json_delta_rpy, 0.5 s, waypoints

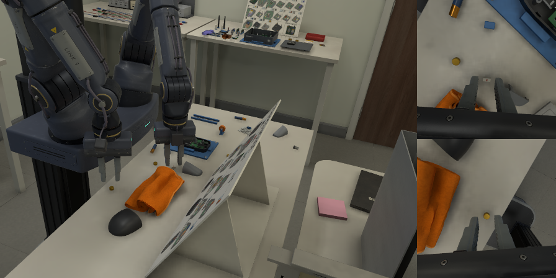R 251 -265 848, 0 0 -100, -86 -51 0, 24. L 350 -96 827, 0 0 -100, 82 58 0, 25. Base. Camera 725 -910 1413, -28 83 -49, 93 36 7

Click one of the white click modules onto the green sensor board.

{"right": {"position": {"x": -0.3, "y": 0.9, "z": 0.3}, "rotation": {"roll": -0.1, "pitch": 0.0, "yaw": 0.0}}, "left": {"position": {"x": -0.5, "y": 0.3, "z": -10.0}, "rotation": {"roll": -0.1, "pitch": -0.1, "yaw": 0.0}, "grip": 0.00}, "base": {"forward": 0.2, "left": -0.1, "turn_left": 0.0}}
